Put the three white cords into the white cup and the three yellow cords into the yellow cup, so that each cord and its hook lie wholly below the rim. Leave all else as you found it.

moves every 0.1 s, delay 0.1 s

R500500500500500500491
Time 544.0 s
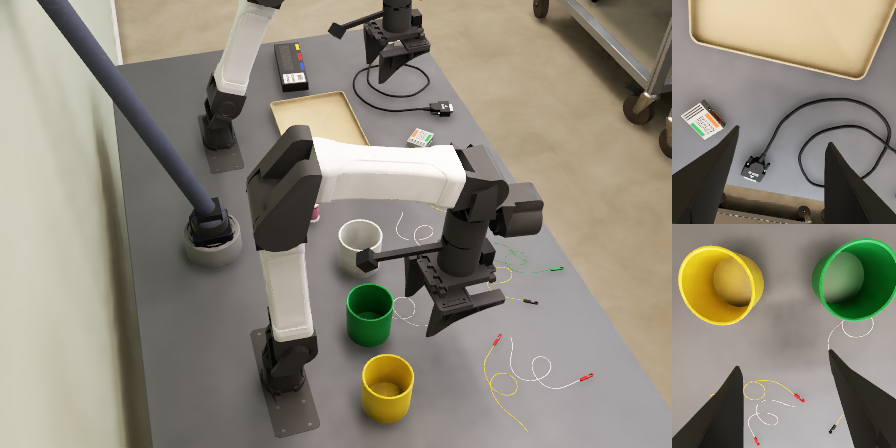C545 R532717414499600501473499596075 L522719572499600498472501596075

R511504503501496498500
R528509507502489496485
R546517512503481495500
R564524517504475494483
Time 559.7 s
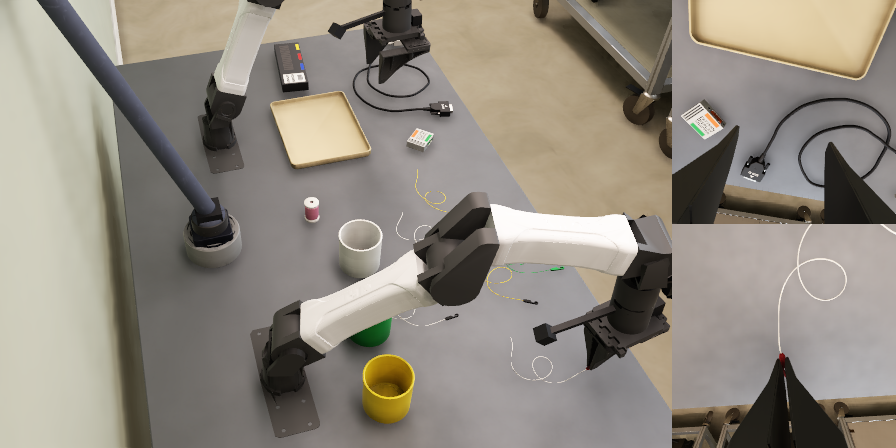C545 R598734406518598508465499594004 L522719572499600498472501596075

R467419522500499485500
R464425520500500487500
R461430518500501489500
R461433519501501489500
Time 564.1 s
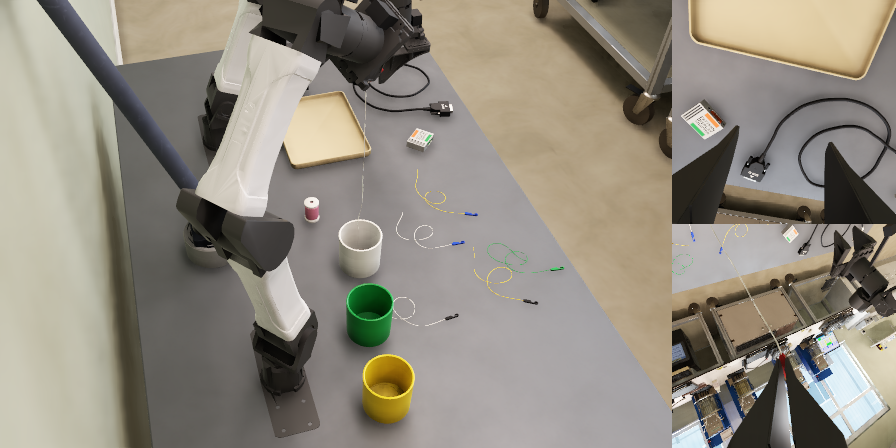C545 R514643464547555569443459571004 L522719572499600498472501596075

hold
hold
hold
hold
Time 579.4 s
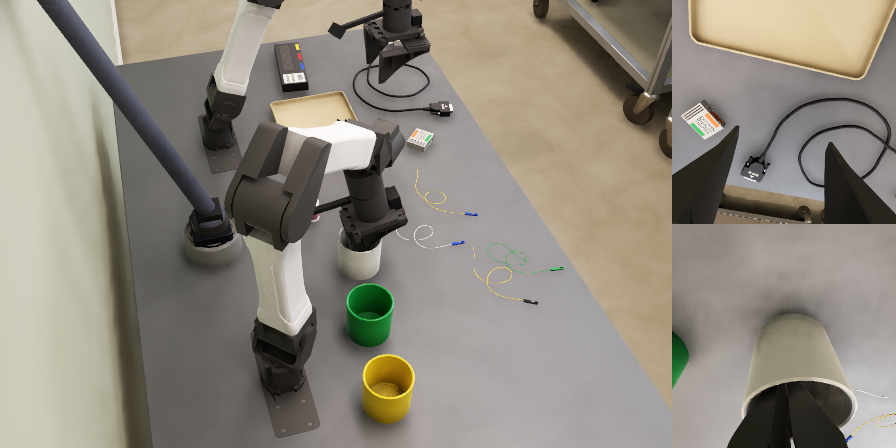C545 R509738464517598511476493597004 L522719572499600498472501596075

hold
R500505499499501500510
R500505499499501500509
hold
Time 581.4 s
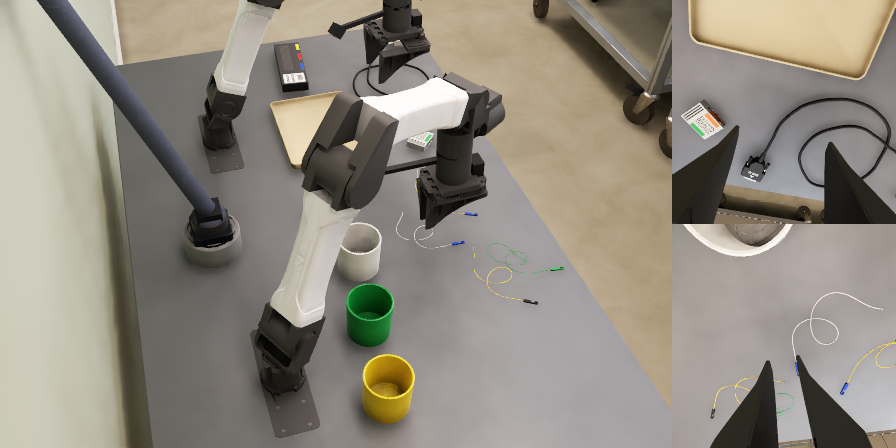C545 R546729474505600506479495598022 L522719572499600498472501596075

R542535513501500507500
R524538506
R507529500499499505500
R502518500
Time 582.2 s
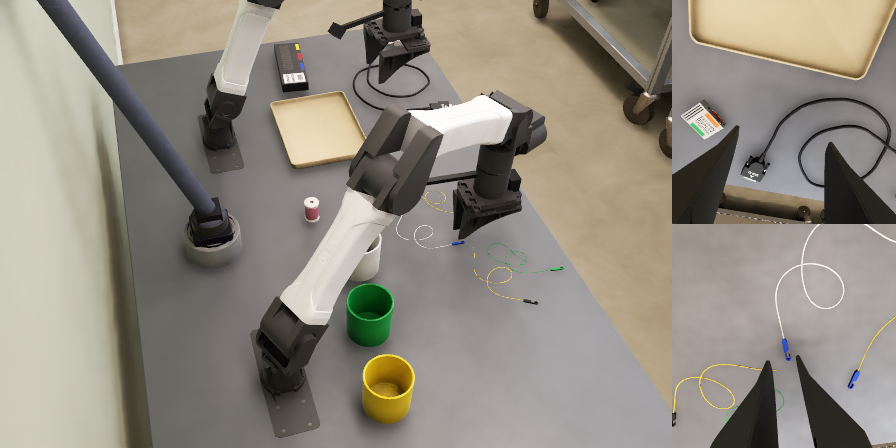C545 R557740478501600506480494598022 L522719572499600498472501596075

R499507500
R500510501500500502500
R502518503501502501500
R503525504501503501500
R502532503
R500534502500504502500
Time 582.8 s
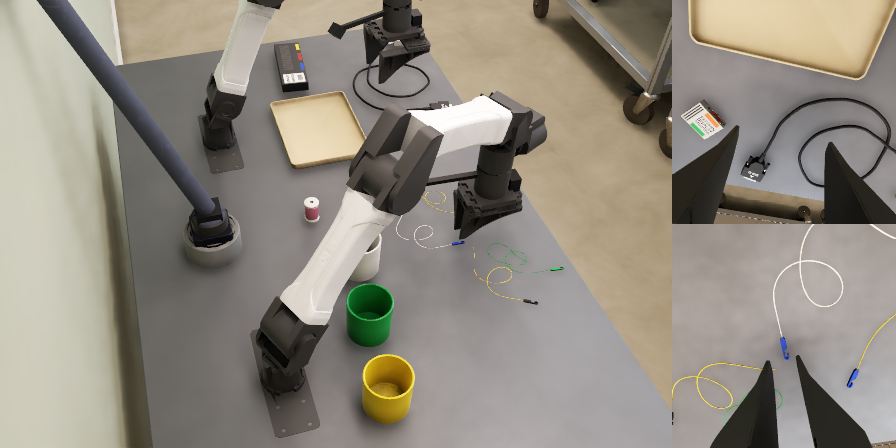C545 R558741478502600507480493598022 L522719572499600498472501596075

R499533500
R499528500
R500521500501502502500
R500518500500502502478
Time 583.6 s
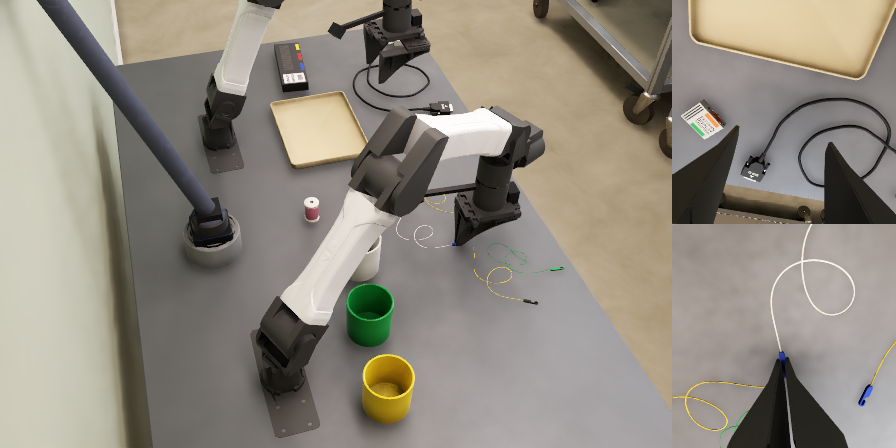C545 R558747478501600507482493598004 L522719572499600498472501596075

hold
R497496500500501501500
R494474500
R490455502501501498500
R486437504504501494500
R482422510508502490500
R477413515511501486500
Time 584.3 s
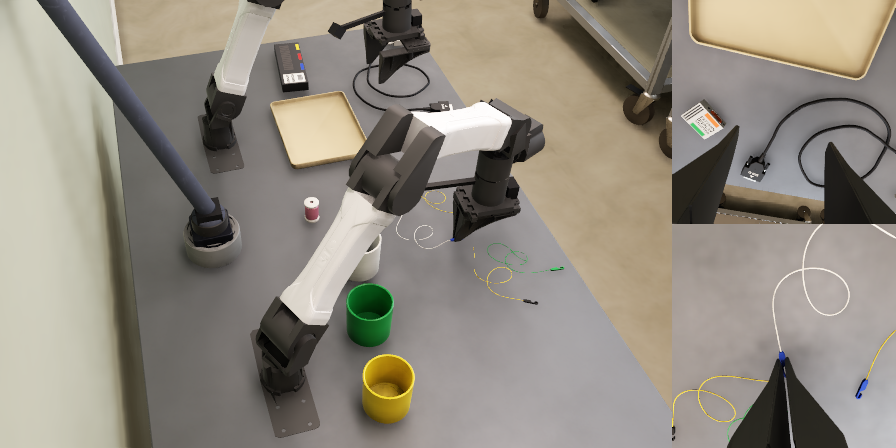C545 R555740478501600507482493598004 L522719572499600498472501596075

R473412517513501486500
R470417515512501487500
R469423514512502489500
R470423514513502489500
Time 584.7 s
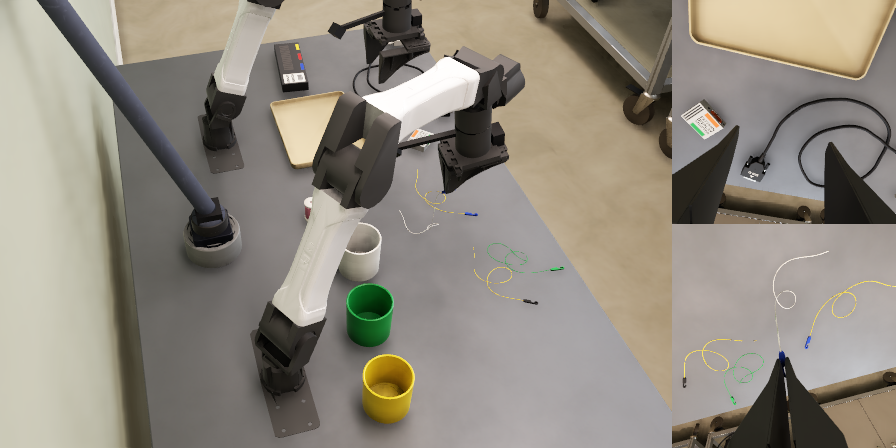C545 R547712484517596522479481596004 L522719572499600498472501596075

R471420515514502489500
R469418512515501489500
R467417507516501489500
R463420499516501490500
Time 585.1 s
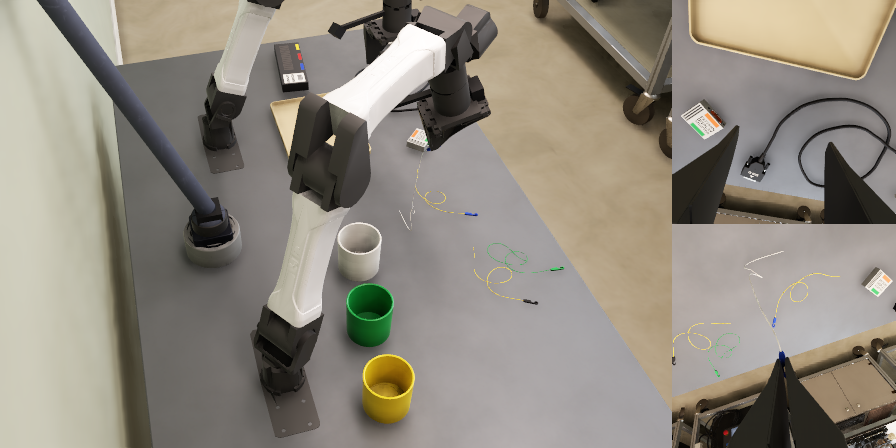C545 R540691490526589537475470592004 L522719572499600498472501596075

R462423490515501491500
R461425483515501491500
R463428474515501490500
R464433465515501490500
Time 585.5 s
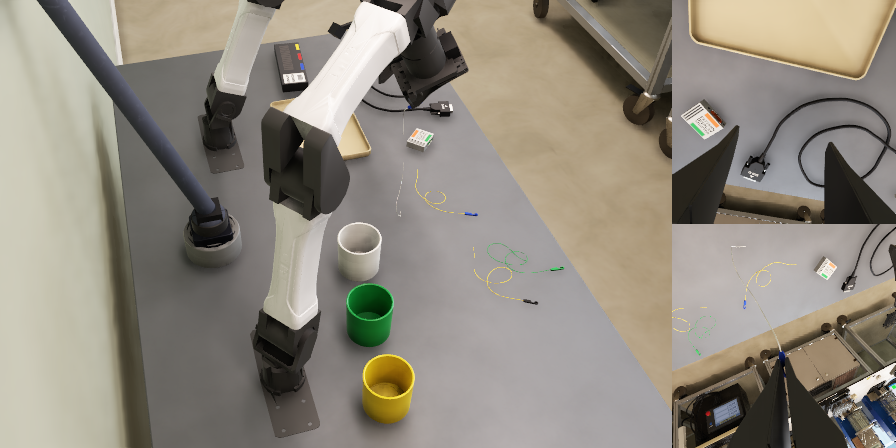C545 R530669488534579551471457586004 L522719572499600498472501596075

R466442458513501490500
R469451454511500490500
R472462453508500491500
R476473455505500492500
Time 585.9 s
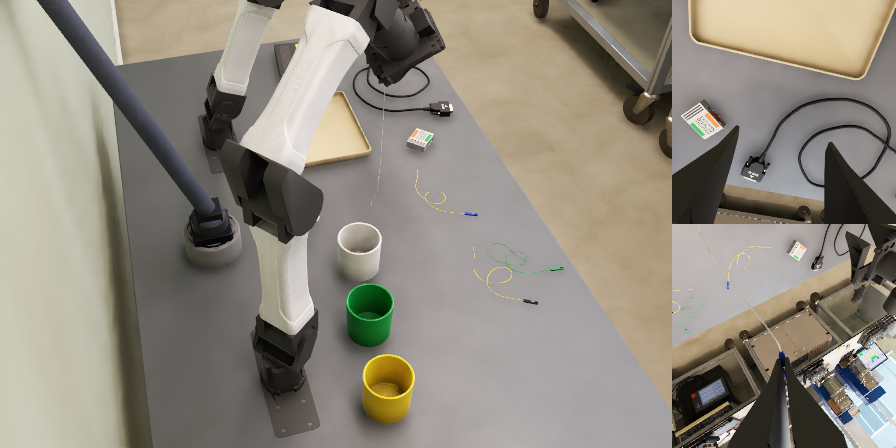C545 R520652476542566562465448578004 L522719572499600498472501596075

R481484459503501493500
R486490465501501494500
R490491470501502495500
R494490476501502495500
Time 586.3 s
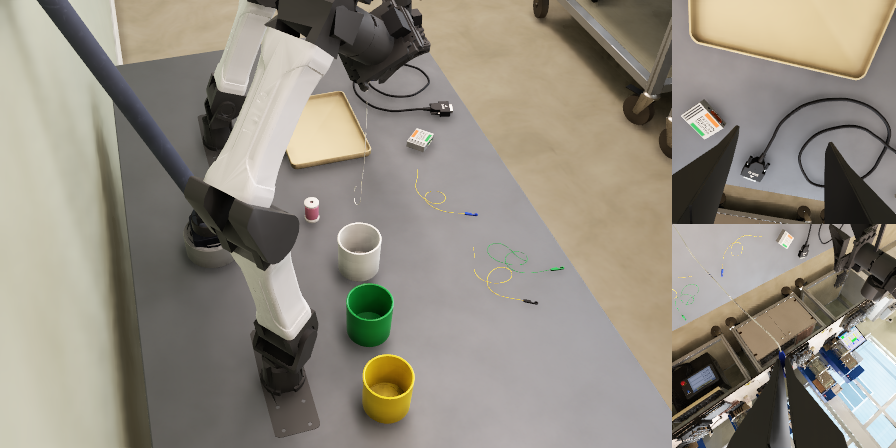C545 R515645466547559566462446575004 L522719572499600498472501596075

R496493483
hold
hold
hold
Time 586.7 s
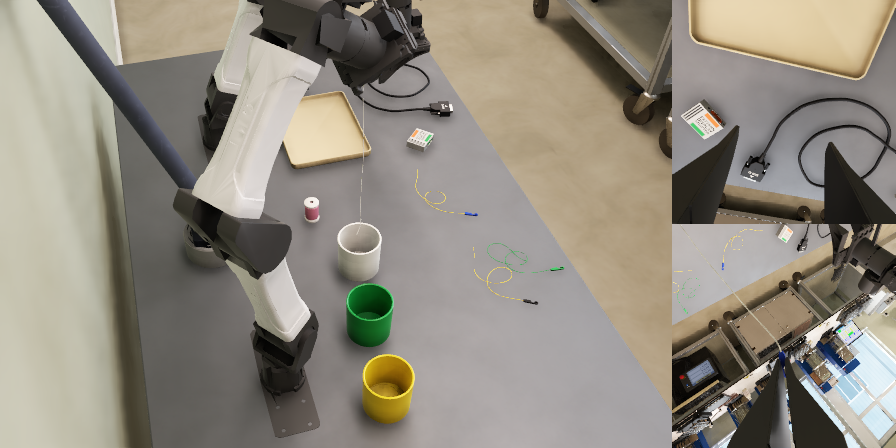C545 R514643463548557567461446575004 L522719572499600498472501596075

hold
hold
hold
hold
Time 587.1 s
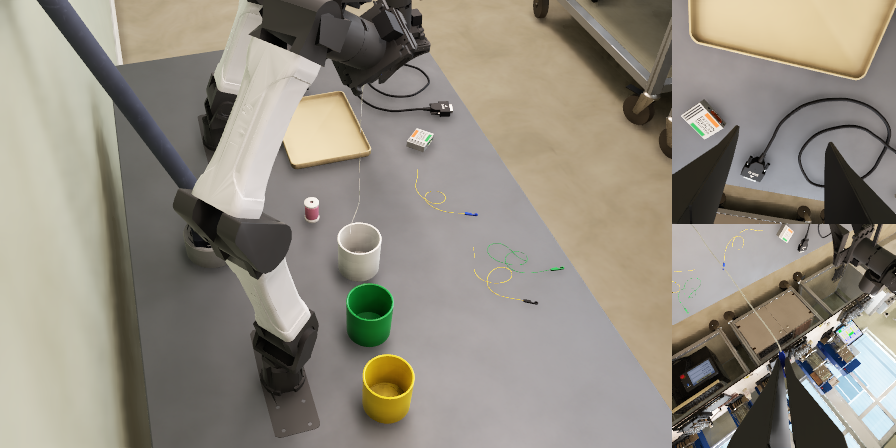C545 R514643463548557566461446575004 L522719572499600498472501596075

hold
hold
hold
hold
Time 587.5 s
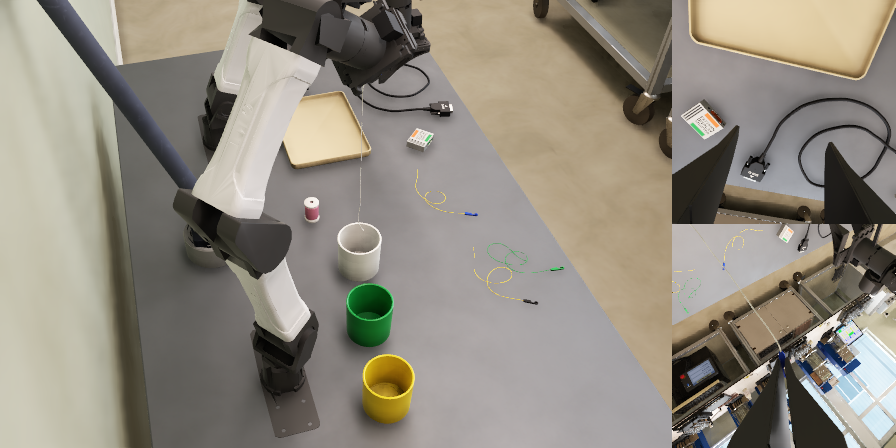C545 R514643463548557566461446575004 L522719572499600498472501596075

hold
hold
hold
hold
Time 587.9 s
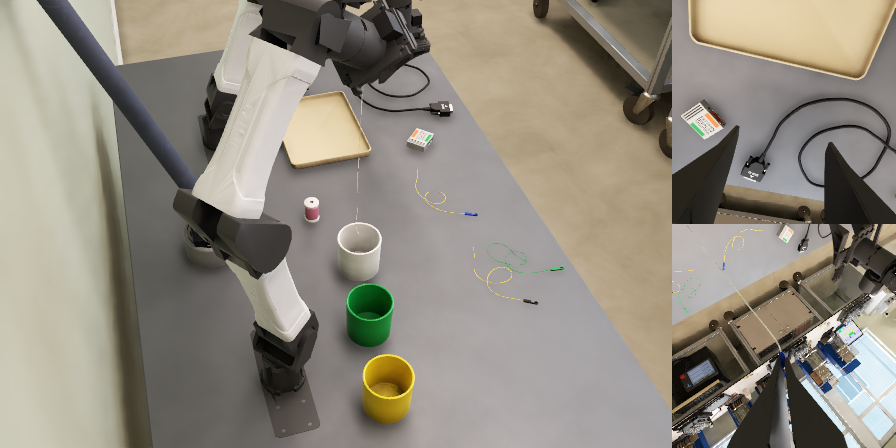C545 R514643463548557566461446575004 L522719572499600498472501596075

hold
hold
hold
hold
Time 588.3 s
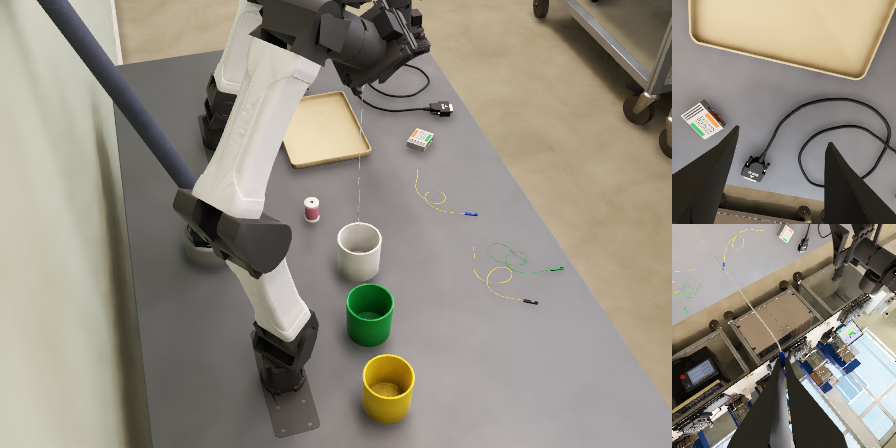C545 R514643463548557566461446575004 L522719572499600498472501596075

hold
hold
hold
hold
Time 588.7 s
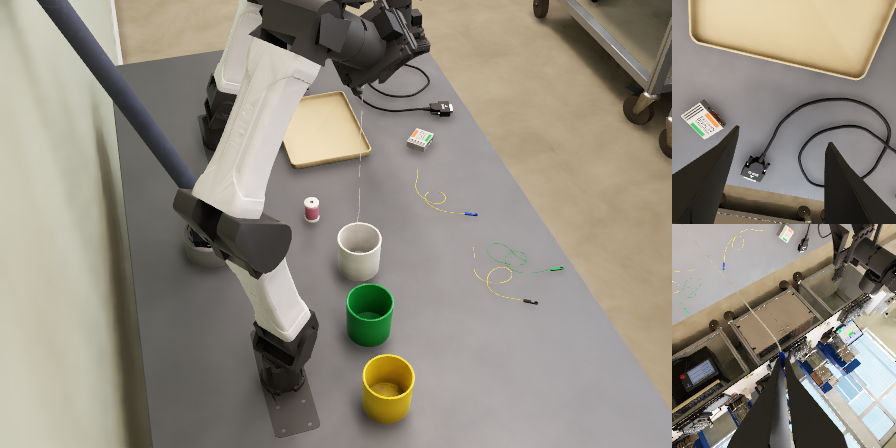C545 R514643463548557566461446575004 L522719572499600498472501596075

hold
hold
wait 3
R503507499
R505518502498502500500
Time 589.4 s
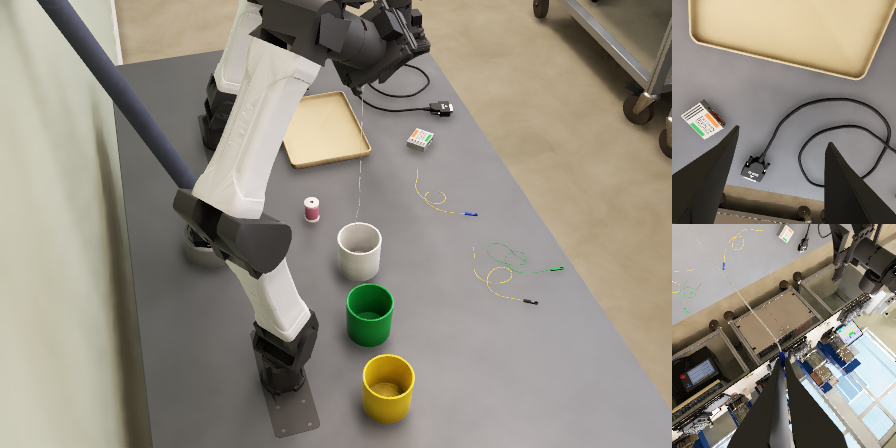C545 R514643463548557566461446575004 L522719572499600498472501596075

R505536505494502503500
R505552508491502506500
R505561509489503508500
R503567510488503509500
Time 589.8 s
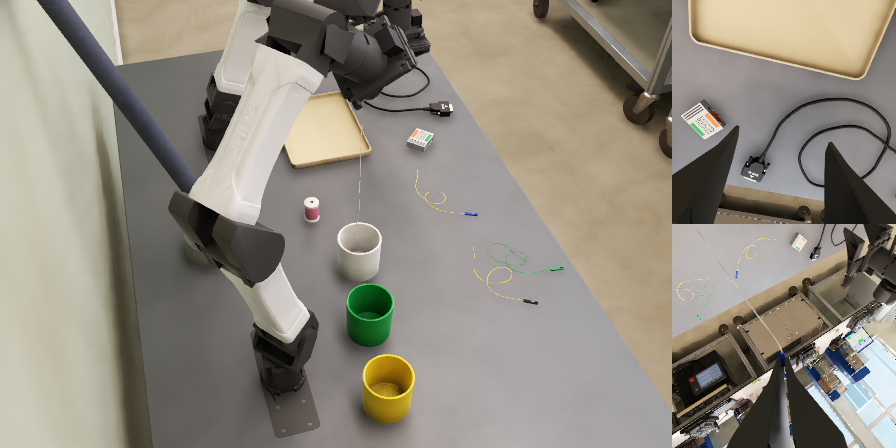C545 R514655463545565561464450579004 L522719572499600498472501596075

R502569509487503509500
R501570509487503508500
R502572509486503508500
R503575509485502508500
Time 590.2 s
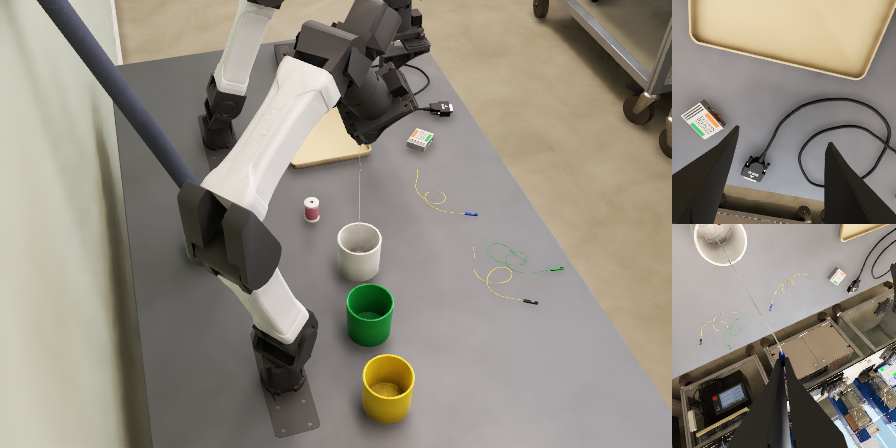C545 R513678465537580548471461587004 L522719572499600498472501596075

R504577508484502508500
R505580508483502508500
R505580507483502508500
R504578506484502507500
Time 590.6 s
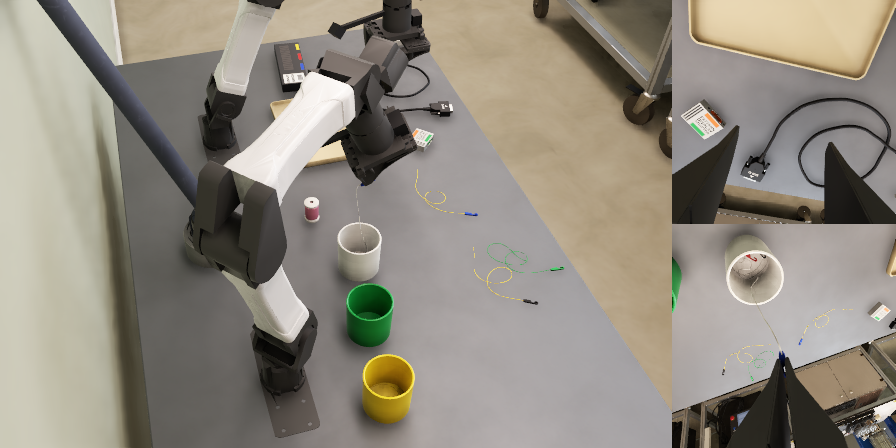C545 R513701465528590532475475594004 L522719572499600498472501596075

R503575506486502506500
R501572507488502505500
R498565506492501503500
R495557504
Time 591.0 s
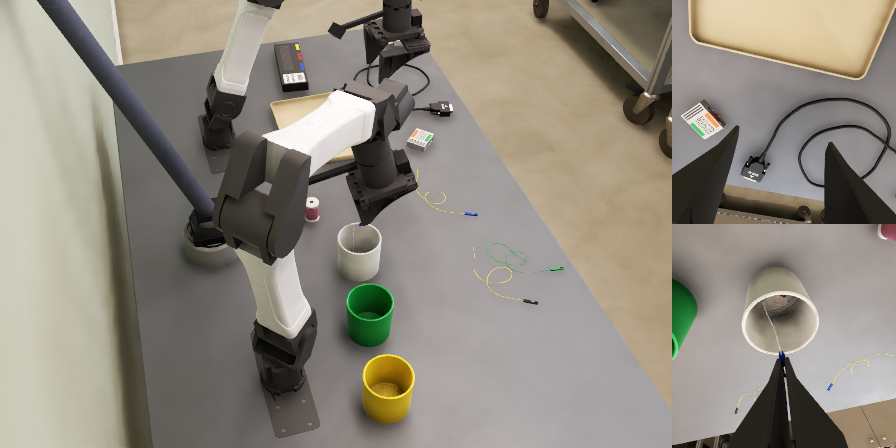C545 R512723465520597515477489597004 L522719572499600498472501596075

R493546500498500500500
R492535497498500500500
R495523499
hold
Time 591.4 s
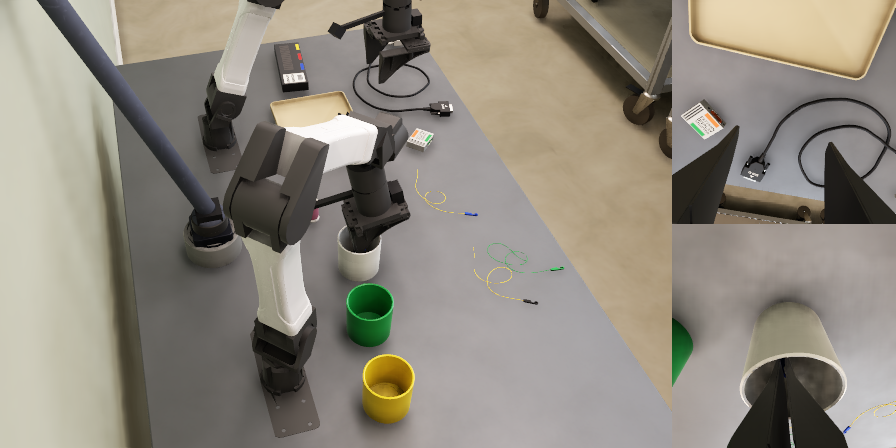C545 R509737463517598511477493597004 L522719572499600498472501596075

R500508501
hold
R501505500
hold
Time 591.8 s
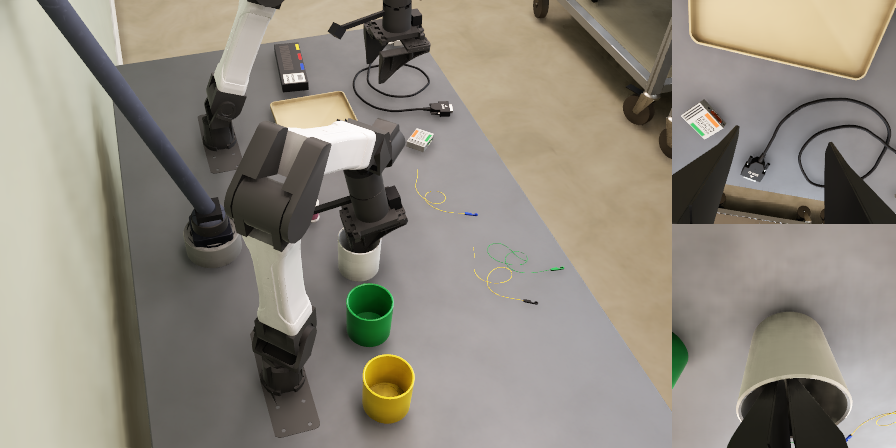C545 R509738464517598512477493597004 L522719572499600498472501596075

R500505499499501499510
R500505498499501499509
hold
hold
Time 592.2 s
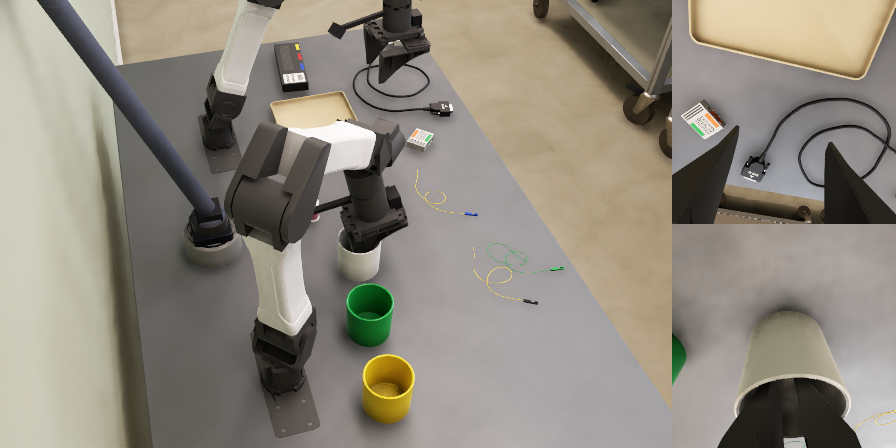C545 R509738464518598512477492597013 L522719572499600498472501596075

R499502497
R497491493497501501500
R495477488496501502500
R493460487
